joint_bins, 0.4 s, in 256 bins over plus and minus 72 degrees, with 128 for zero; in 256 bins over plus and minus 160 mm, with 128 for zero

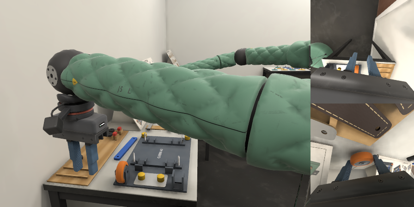R joints 81 64 -93 80 -64 44 -43, 925 -517 825, 47 47 -75, -71 71 0, 63. L joints 88 55 -83 81 88 -95 -74, 884 485 953, 0 1 -100, 98 -17 0, 31. Torso joints 580. Base. Camera 645 860 1218, 19 -94 -29, -98 -19 -3

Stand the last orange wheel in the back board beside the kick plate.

136 137 124 145 123 141 128 122 128 128 128 128 128 128 128 71 127 128 128 128
